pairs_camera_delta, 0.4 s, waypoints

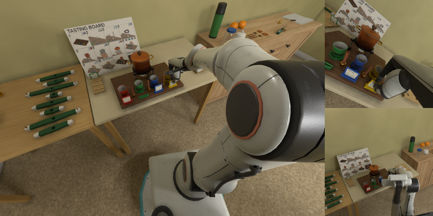R 68 -175 778, -4 48 87, -35 -83 44, 0, tips 21 54 176, 23 76 178, 9 64 89, -14 61 80, -31 59 72. Base. Camera 614, 0 -57 -82

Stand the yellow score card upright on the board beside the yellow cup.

position x=+0 y=+1 z=+0 rotation rx=-0.3 ry=-0.1 rz=+0.2 thumb thumb_x=+0 thumb_y=-5 thumb_z=+0 index index_x=-1 index_y=+5 index_z=+0 middle middle_x=+0 middle_y=-1 middle_z=+2 ring ring_x=+0 ring_y=-1 ring_z=+2 little little_x=+0 little_y=+0 little_z=+2 | base forward=-1 left=+0 turn_left=+0.0
